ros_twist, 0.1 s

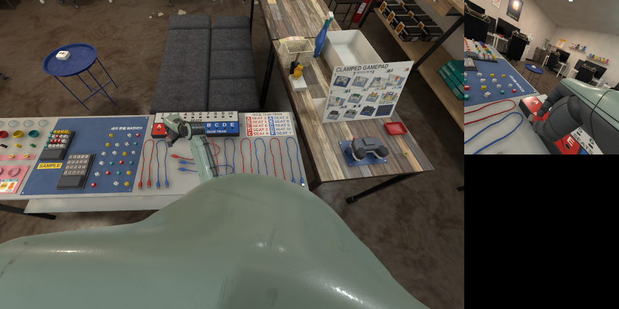R 536 435 109, -1 36 -93, 65 72 27, 3, tips 20 40 148, 22 69 150, 8 54 77, -13 51 68. Base. Camera 92 14 891, 45 11 -88, 23 -97 0

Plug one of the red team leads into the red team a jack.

twist: {linear: {x: 0.035, y: 0.085, z: 0.050}, angular: {x: -0.20, y: -0.73, z: 0.67}}
gripper: {position: 0.000}
thumb: {thumb_x: 0.000, thumb_y: 0.000, thumb_z: 0.000}
index: {index_x: 0.000, index_y: 0.000, index_z: 0.000}
middle: {middle_x: 0.000, middle_y: 0.000, middle_z: 0.000}
ring: {ring_x: 0.000, ring_y: 0.000, ring_z: 0.000}
cmd_vel: {linear: {x: 0.000, y: 0.000}, angular: {z: 0.00}}
